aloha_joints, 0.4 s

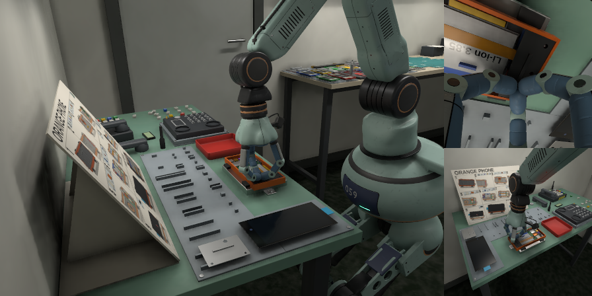R joints -5 10 112 9 47 -85, 411 66 29, -3 13 -99, 12 98 13, 2, tips 0 -10 133, 7 5 134, -7 4 132. Torso joints 119. Base. Camera 739 673 394, -33 -86 -38, -92 38 -4
[-0.080, 0.182, 1.947, 0.157, 0.825, -1.478, 0.01, 0.000, -0.010, 0.133, 0.007, 0.005, 0.134, -0.007, 0.004, 0.132, 0.119, 0.000, 0.000, 0.000]

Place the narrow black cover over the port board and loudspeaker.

[-0.080, 0.181, 1.942, 0.155, 0.835, -1.475, 0.00, 0.000, -0.006, 0.131, 0.004, 0.001, 0.131, -0.004, 0.003, 0.131, 0.119, 0.000, 0.000, 0.000]
